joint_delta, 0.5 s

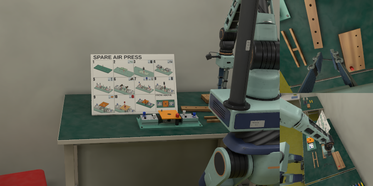R joints 11 35 7 112 -7 33 -90, 480 -44 103, 0 1 -100, 100 0 0, 30. Torso joints 357. Base. Camera -1107 630 649, 93 -15 -33, -15 -99 3

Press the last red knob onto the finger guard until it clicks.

R580599484295514600384500 B500500500
